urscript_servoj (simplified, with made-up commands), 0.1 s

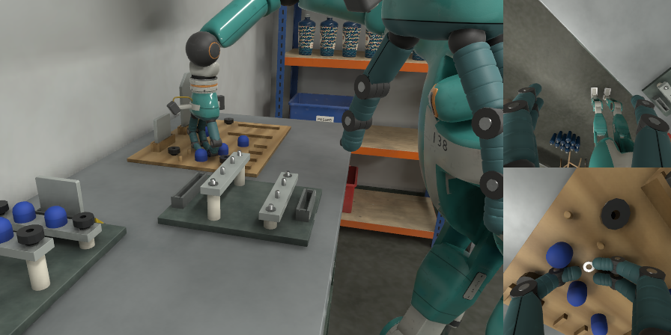R joints 101 91 -106 101 100 -63 112, 445 -426 858, -1 -1 -100, 9 -100 1, 14, tips 0 -16 129, 12 15 130, -12 15 131. L joints 133 69 -106 92 -61 84 -47, 508 232 1076, 0 0 -100, 0 -100 0, 126, tips 0 75 145, 12 -74 147, -12 -74 147. Torso joints 450. Base. Camera 736 435 1180, -40 -84 -36, -91 42 2
right: servoj([1.7588, 1.5879, -1.8469, 1.7688, 1.7455, -1.0916, 1.9534])
right: rq_move(227)
right: set_thumb([0.000, -0.016, 0.129])
right: set_index([0.012, 0.015, 0.130])
right: set_middle([-0.012, 0.015, 0.131])
left: servoj([2.3266, 1.2069, -1.8573, 1.6041, -1.0624, 1.4665, -0.8198])
left: rq_move(0)
left: set_thumb([0.000, 0.075, 0.145])
left: set_index([0.012, -0.074, 0.147])
left: set_middle([-0.012, -0.074, 0.147])
set_torso([0.450])
set_base([0.000, 0.000, 0.0000])

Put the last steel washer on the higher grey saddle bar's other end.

right: servoj([1.7556, 1.5856, -1.8474, 1.7671, 1.7445, -1.0884, 1.9533])
right: rq_move(244)
right: set_thumb([0.000, -0.012, 0.129])
right: set_index([0.012, 0.010, 0.130])
right: set_middle([-0.012, 0.010, 0.131])
set_base([0.000, 0.000, 0.0004])
